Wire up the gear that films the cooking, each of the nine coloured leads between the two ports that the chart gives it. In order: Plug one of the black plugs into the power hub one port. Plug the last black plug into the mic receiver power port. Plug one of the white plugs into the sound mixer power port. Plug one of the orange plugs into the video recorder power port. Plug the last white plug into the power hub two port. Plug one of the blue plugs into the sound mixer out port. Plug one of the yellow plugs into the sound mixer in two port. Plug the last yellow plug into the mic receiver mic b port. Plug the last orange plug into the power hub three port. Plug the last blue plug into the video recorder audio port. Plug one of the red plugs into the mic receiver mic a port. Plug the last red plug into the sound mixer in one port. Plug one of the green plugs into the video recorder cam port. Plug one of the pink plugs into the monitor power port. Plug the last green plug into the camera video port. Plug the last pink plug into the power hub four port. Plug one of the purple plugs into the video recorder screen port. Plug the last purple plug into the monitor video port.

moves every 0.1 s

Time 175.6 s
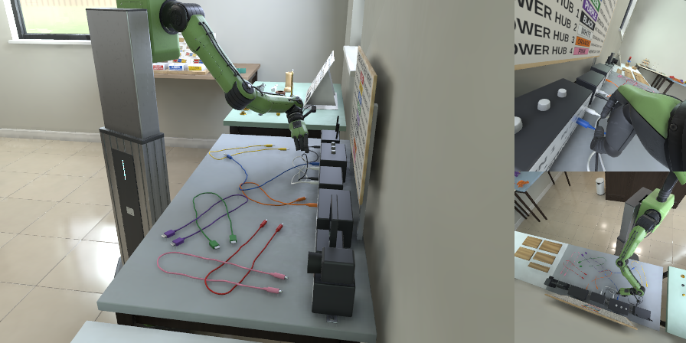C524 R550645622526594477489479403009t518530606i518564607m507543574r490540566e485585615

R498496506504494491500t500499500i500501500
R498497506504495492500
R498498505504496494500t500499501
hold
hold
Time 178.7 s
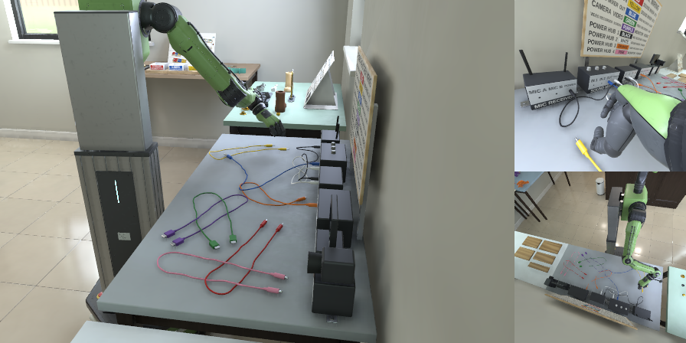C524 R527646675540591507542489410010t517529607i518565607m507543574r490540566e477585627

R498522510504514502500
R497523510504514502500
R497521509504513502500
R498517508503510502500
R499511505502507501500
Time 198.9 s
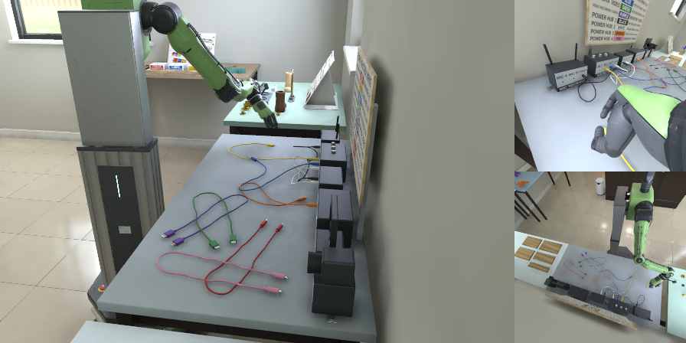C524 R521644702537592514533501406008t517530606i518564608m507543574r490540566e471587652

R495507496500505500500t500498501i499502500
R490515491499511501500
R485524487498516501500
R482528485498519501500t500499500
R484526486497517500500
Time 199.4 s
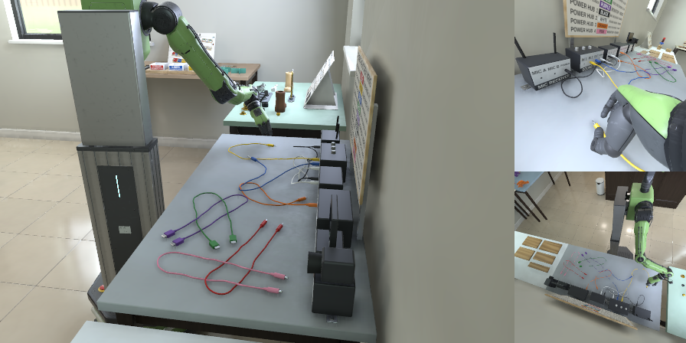C524 R515653697538592504513499401011t517528607i517566608m507543574r490540566e466590656

R488518490498512500500
R493510494499506500500
hold
hold
hold
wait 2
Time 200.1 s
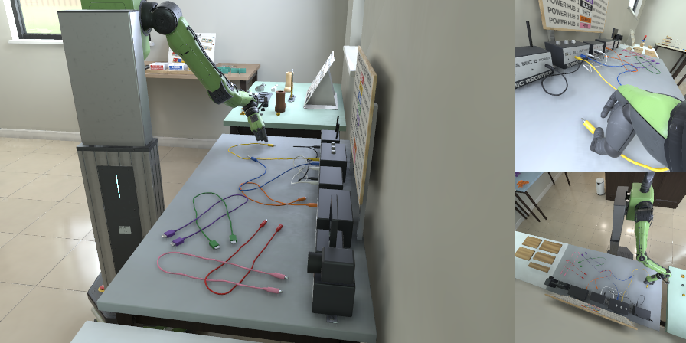C524 R512658694538592498502497400012t517528607i517566608m507543574r490540566e464591659

R500500501
hold
hold
hold
R503503500500501500500
R506506500
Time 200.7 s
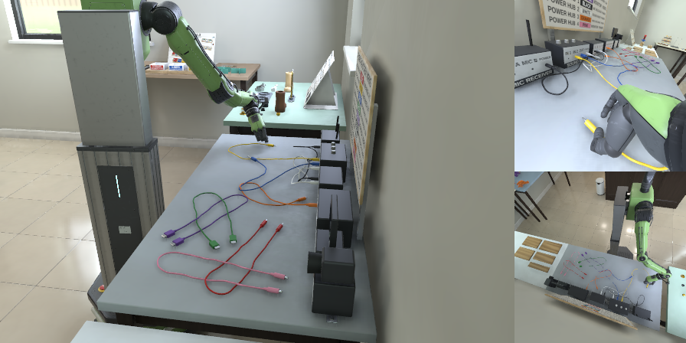C524 R513659694538592498501497400012t517528607i517566608m507543574r490540566e464591660

R508510501501501501500
R509513501
R507513500502501501500
R504512500
R501509500501500501500
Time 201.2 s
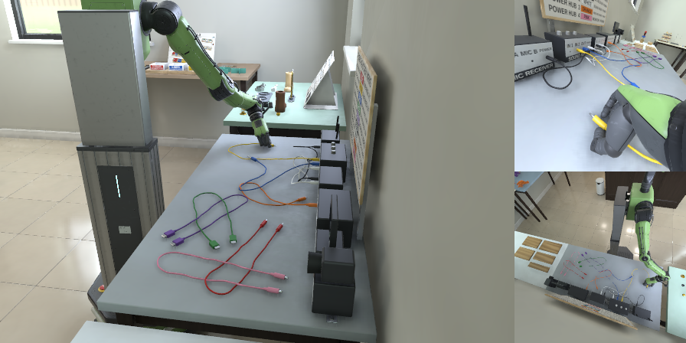C524 R516665694536593500499500400012t517528607i517566608m507543574r490540566e464589665

R500505501
hold
Rt500499500
hold
R499502500500500500500t500504500i500495500
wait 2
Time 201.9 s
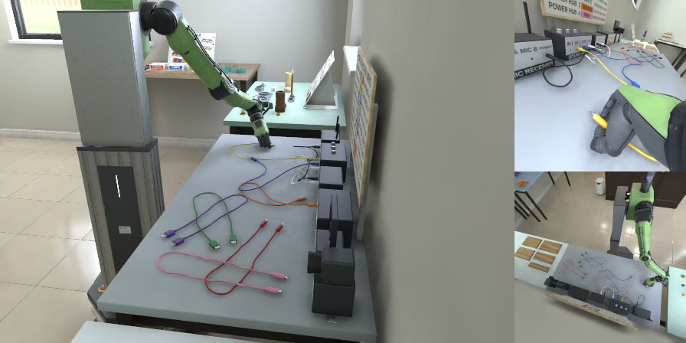C524 R516666695536593500499500400007t518531606i518563608m507543574r490540566e464589666

Ri501495500
hold
Rt500502501i501495501
Rt500498500i499500500
Rt501506497i501494496m500500499r500500498
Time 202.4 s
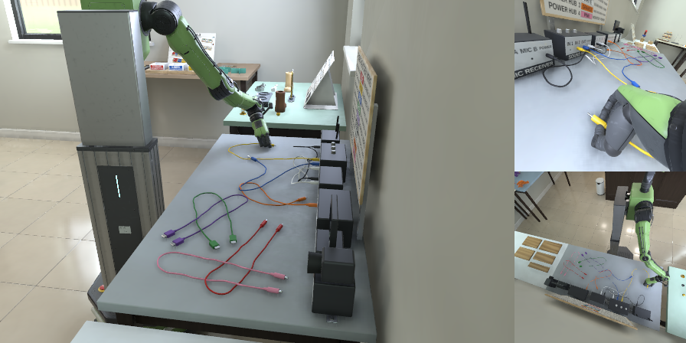C524 R516666695536593500499500400003t518533606i519558608m507543574r490540566e464589666

Rt501513493i502488492m500500497r500500497
Rt502518490i503484490
R500500499t502516492m500500497r500500497
Rt502516492i503484491m500500497r500500497
Rt502513494i502487493m500500497
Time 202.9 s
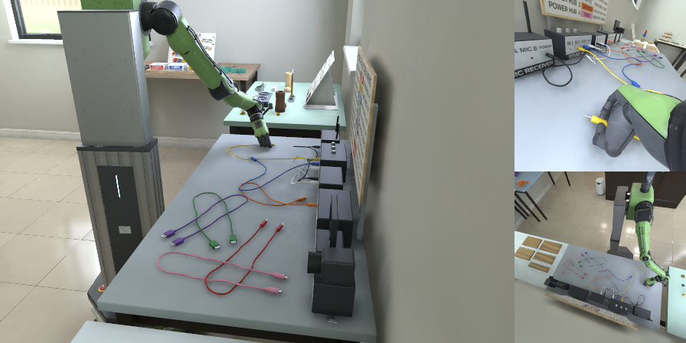C524 R516666695536593500500500400000t518536604i520557606m507543570r490540562e464589666

Rt501509496i501490495m500500497r500500497
Rt502511495i502488494m500500497
R500497500499501500500t503514493i503486492m500500497r500501497
R500491500498502500500t503516491i504485490m500500497
R500483501496502500500t502515491i503485490m500500497r500501498
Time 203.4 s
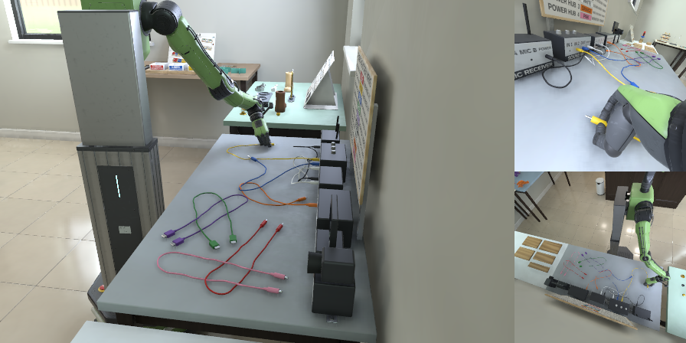C524 R516664695536593498498499400000t517536605i519556607m507543565r490541558e464589666

R500476502495502500500t502511494i502489493r500501498
R501469505496500500500t501506497i501493496m500501498
R501463511498495499500t502506497r500501499
R502461517502488499500t502507496i497492495m500502499r500501499
R502462524506479499500t503510495i501491495
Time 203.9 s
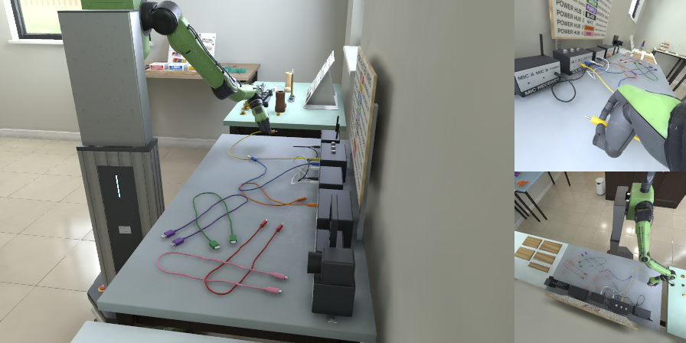C524 R517648699536593497505495400000t517535605i519556607m507545562r490543556e467587663

R504464528509473498500t502512494i502489494
R503467531510470497500t503514492i503487492
R503470530509471497500t503516492i503486491
R503474527506474497500t503514493i503487492
R502480522504479497500t502509496i502491495
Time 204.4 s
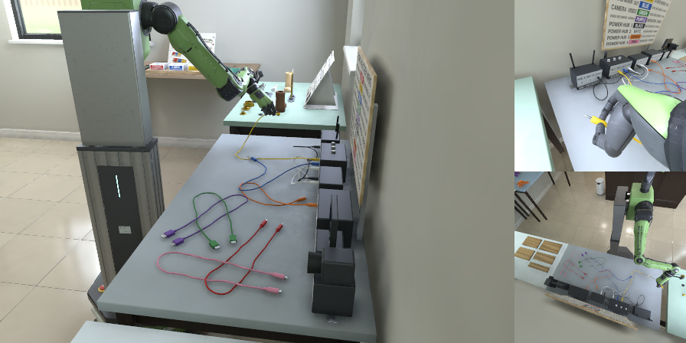C524 R518631715534590529552508415000t518536605i519556607m507546562r490543555e473585652

R502485517503485498500t501506497i501493496
R500490511502491498500
R500495505501496499500
Rt502507497
hold
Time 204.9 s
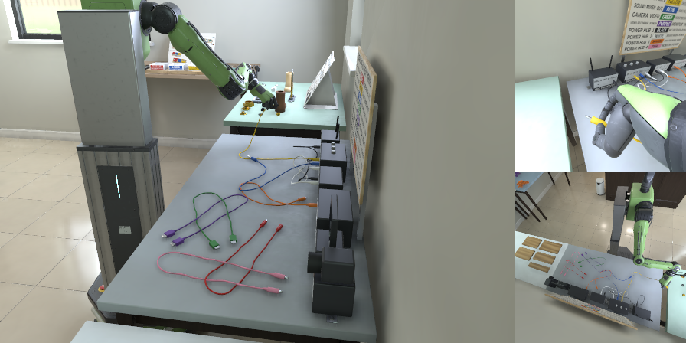C524 R519627721531588536565509424001t518535605i519556607m507546562r490543555e475584650

hold
hold
B501500499
B507500492
B519500477
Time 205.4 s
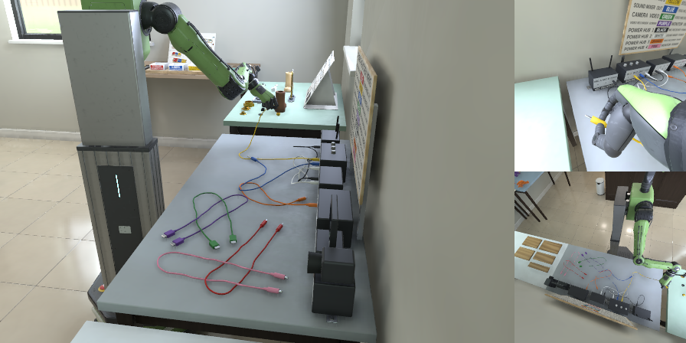C524 R519627720531588536564509424001t518535605i519556607m507546562r490543555e475584650

B533499459
R501502502 B545498444
R502502502 B554497434
B558496430
B558496430
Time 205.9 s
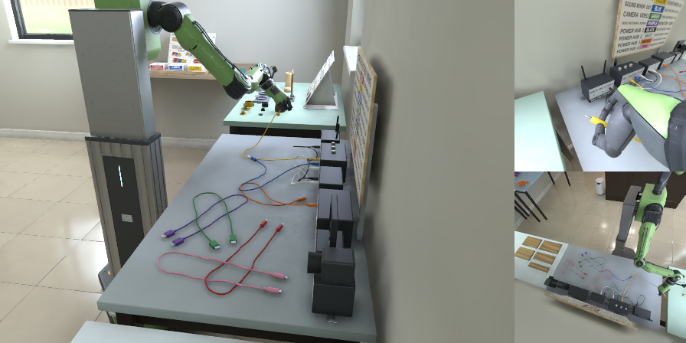C524 R539627713538588529548508412001t518535605i519556607m507546562r490543555e482584653

R500500499 B553497436
B546498445
B535498457
R499499499 B522499473
hold
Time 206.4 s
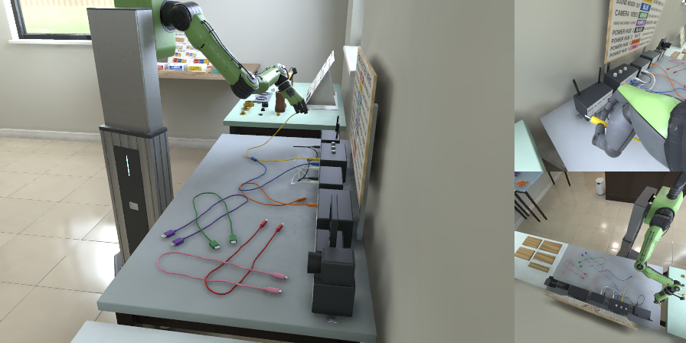C524 R556627703542588522531508405001t518535605i519556607m507546562r490543555e488584654

R498498499
hold
hold
hold
hold
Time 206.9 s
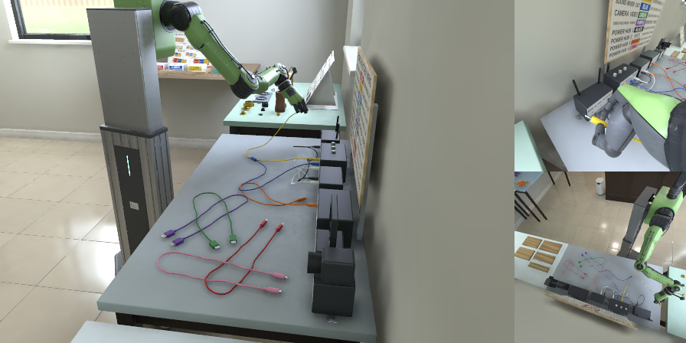C524 R555627703542588522531509405001t518535605i519556607m507546562r490543555e488584654

hold
hold
R499500500
R500506500e500506500
R500515501e500515500
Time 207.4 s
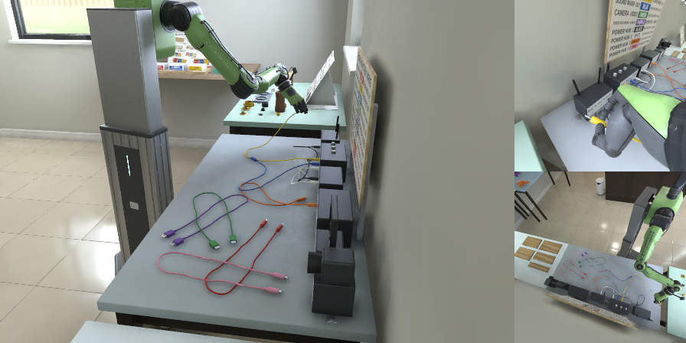C524 R555628703542588522531509405001t518535605i519556607m507546562r490543555e488585654

R500523500e500522500
R500526501e499524501
R500528501e499524500
R499526501e499524500
R499521500e500522500
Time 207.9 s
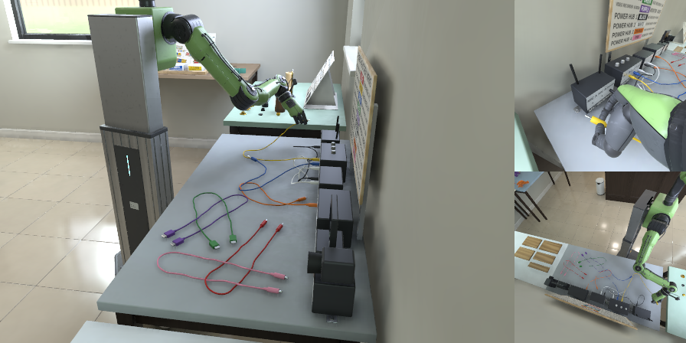C524 R555641703542588522531509405001t518535605i519556607m507546562r490543555e488597654

R500513500e502518500
hold
hold
hold
hold
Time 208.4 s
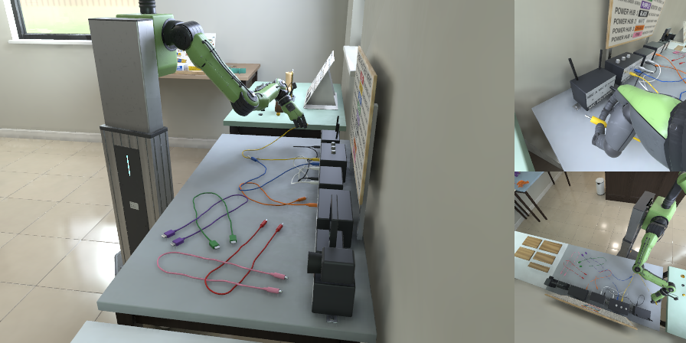C524 R555644703542588522531509405001t518535605i519556607m507546562r490543555e488602654

hold
hold
R498499494498504501500
R497498486495508503500
R500496479492513504500
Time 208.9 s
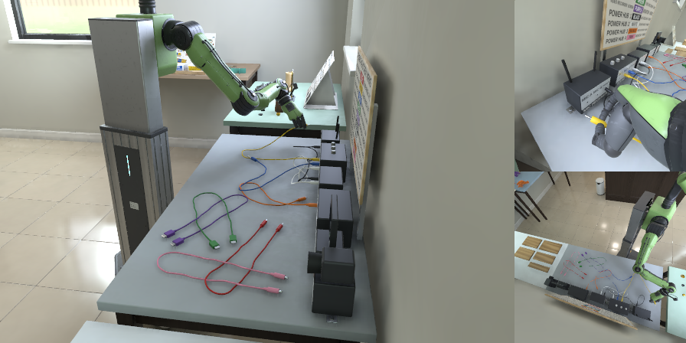C524 R555644699542590515524505403001t518535605i519556607m507546562r490543555e489602655

R505496473490517506500
R515503465489521507500
R521511459490523508500
R511519461491519508500
R496524469493512508500t501509496i502492495r500500501
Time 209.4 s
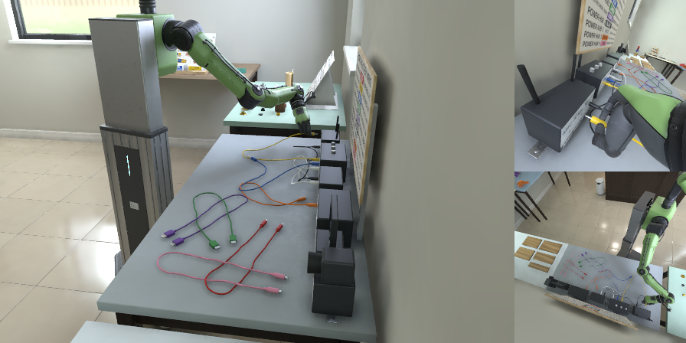C524 R560649680529595486490488401001t518535605i519556607m507546562r490543555e494598664

R491524480496506505500t501511494i502490493
R494519490t501507497i501493496
R497511497
R499504500500499500500
hold
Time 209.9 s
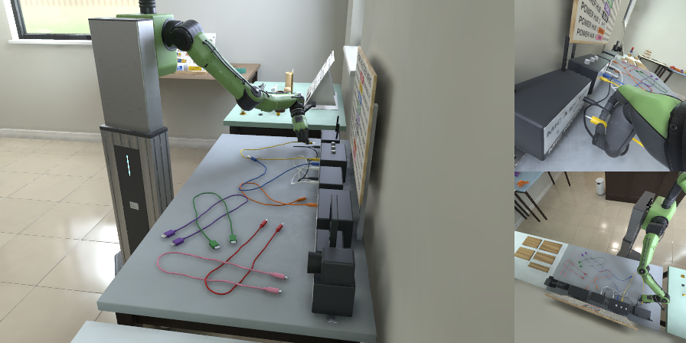C524 R558656676525595483487486402001t518535605i519556607m507546562r490543556e493599664

R500500500
R501500500
R506500500501500499500
R512500499502500499500
R512501499502499499500
R508501500
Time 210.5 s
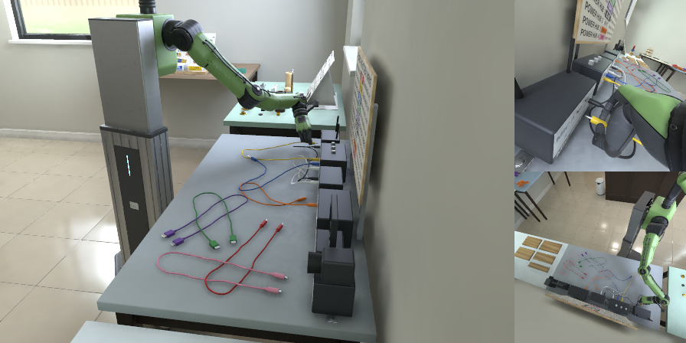C524 R561656676527595485488488401001t518535605i519556607m507546562r490543556e494598666

R503501500
hold
hold
R501500500
R502500500501500499500
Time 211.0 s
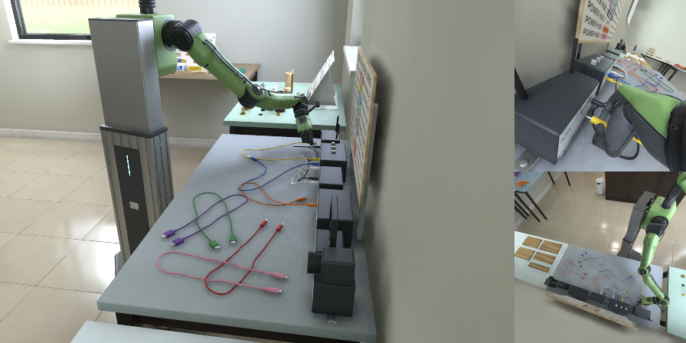C524 R563657676527595486488489401001t518535605i519556607m507546562r490543556e494597666

R503500500
R503500500
R503499500
R503499500
R503500500
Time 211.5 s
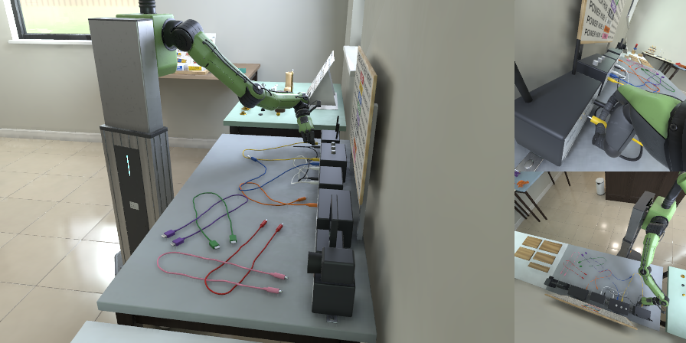C524 R564657676527595487488490401001t518535605i519556607m507546562r490543556e495597667

R503500500501500500500
hold
Rt502509496i502491495
Rt502511494i502490493
Rt502513493i503488492
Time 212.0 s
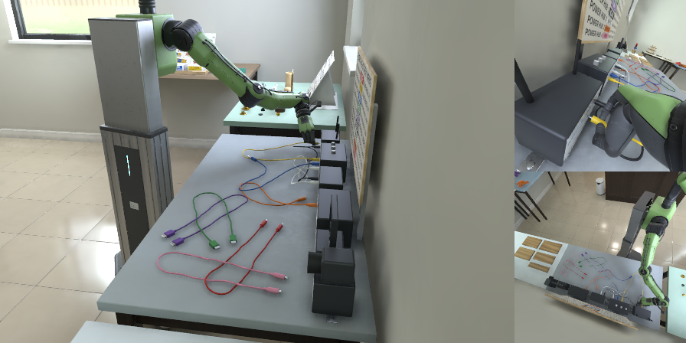C524 R564657676528595487488490401000t518536605i519556607m507546562r490543556e495597667

Rt502515491i503485490
R503500499t503517491i504484489
R504500499
R505500499t503518490i504482488
R505500499
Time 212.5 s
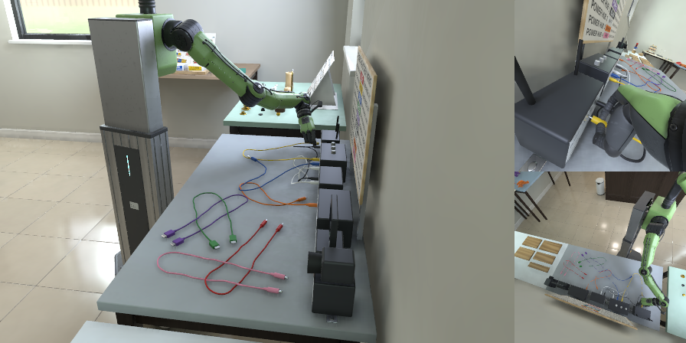C524 R565657675527595488488491401000t517536605i519556607m507546562r490543556e496596667

R505500500501500500500
R506500500
hold
R505500500
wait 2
R507500500501499500500
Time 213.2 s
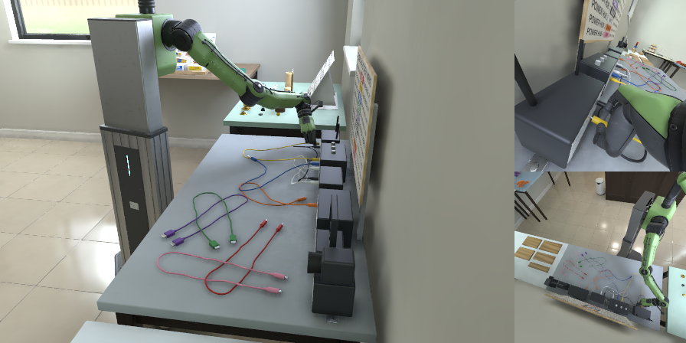C524 R566657675528595488488492401000t517536605i519556607m507546562r490543556e496596668

R509499500
R510499500
R510500499501500500500
R508501500501500500500
R506500500
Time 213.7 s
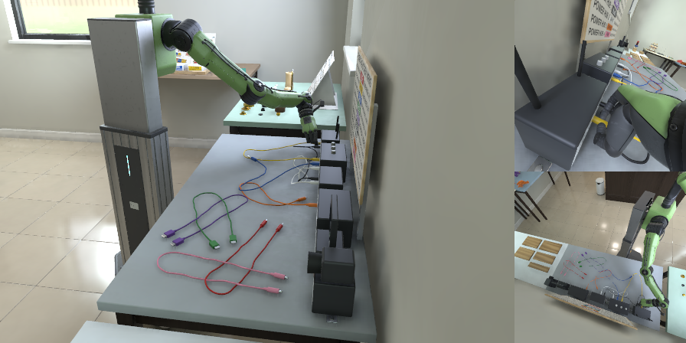C524 R567657675528596489487493401000t516537605i519557607m507546562r490543556e497595669

hold
hold
R503501501
R500501501500499500500t503514493i503486492
R500501501500499501500t501505498i501495498
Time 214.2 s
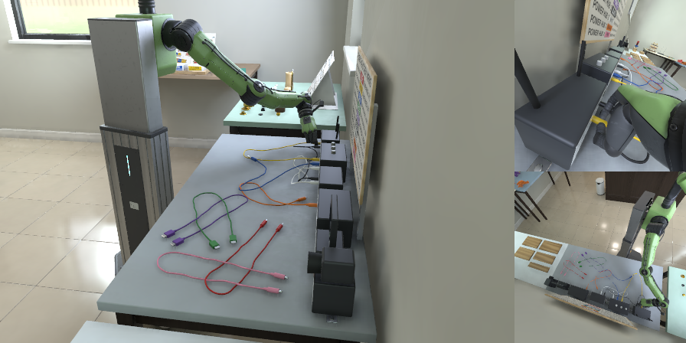C524 R567657675528595489488492401000t517537605i519557608m507546562r490543556e496595669

R500500502500499502500t499499500i500501500
R497493504499500503500t499497500i500502500
R492485507497500503500t500496500i500502499
R486479515498495501500t500495500i500502499
R480479523499487499500i499504500m500499505r500498504
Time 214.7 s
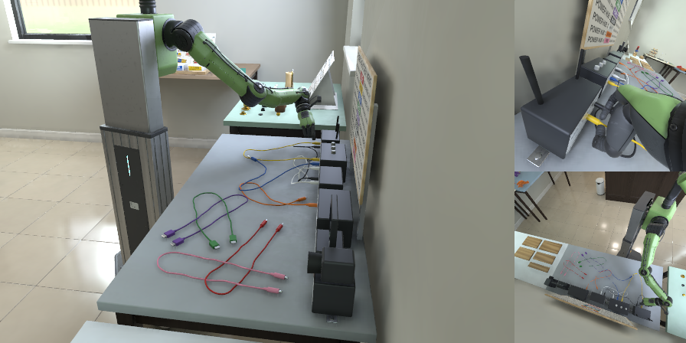C524 R563651680526596488493490401006t516532605i518561607m507546562r490543556e496596667

R478484529503478495500t500497501i499504500m500499506r500497506
R478489533507471493500t501499501m500498508r500497507
R479493536509468493500t501499501m499499507r500499506
R480495537510468494500
R481496536510470495500m500500503
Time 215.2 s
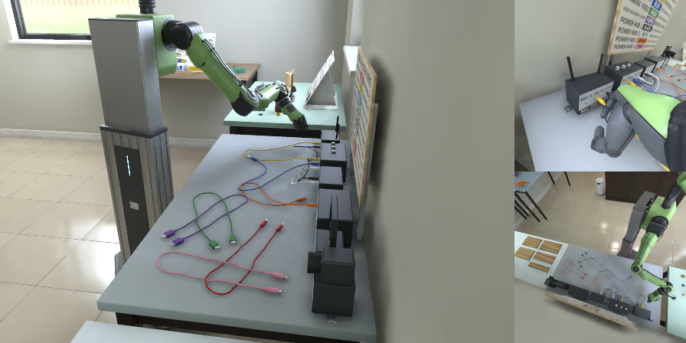C524 R553645699536592517543500410009t517530606i518564607m506543572r490540565e488601651

R484496533509474496500m500500502
R487497526507480497500r500500501
R491498519505486498500
R495500510
R498501504501498500500
